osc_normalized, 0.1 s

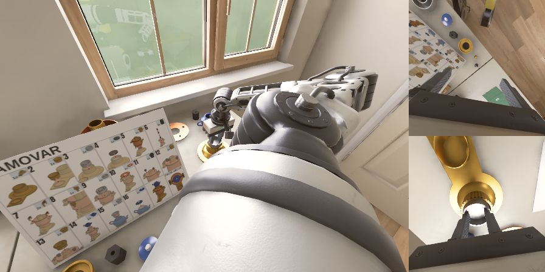R 219 -504 75, 12 -9 -99, 57 82 0, 33. L 390 103 320, 0 0 -100, 0 100 0, 110. Base. Head -66 43. Camera 74 -75 526, 30 -66 -69, -91 -41 0

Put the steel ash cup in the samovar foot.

[0.005, 0.003, -0.002, 0.000, 0.000, 0.000, 0.23, 0.000, 0.000, 0.000, 0.000, 0.000, 0.000, -1.00, 0.000, 0.000, 0.000, 0.000, 0.000]
